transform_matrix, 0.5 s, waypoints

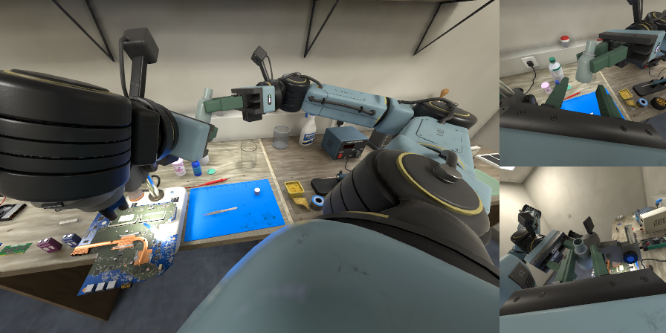R 334 -285 367, 44 90 2, 88 -42 -23, 29. L 325 -243 340, 44 -80 -41, -90 -38 -23, 52. Camera 72 -69 483, 46 -62 -64, -80 -59 0
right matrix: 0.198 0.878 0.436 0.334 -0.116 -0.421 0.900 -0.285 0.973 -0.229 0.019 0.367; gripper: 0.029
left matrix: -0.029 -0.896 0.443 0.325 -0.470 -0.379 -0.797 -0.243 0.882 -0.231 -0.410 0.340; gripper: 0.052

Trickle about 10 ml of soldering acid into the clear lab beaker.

right matrix: 0.386 0.738 0.554 0.361 -0.157 -0.539 0.828 -0.353 0.909 -0.407 -0.092 0.323; gripper: 0.000
left matrix: -0.028 -0.896 0.443 0.309 -0.470 -0.379 -0.797 -0.213 0.882 -0.230 -0.411 0.354; gripper: 0.055
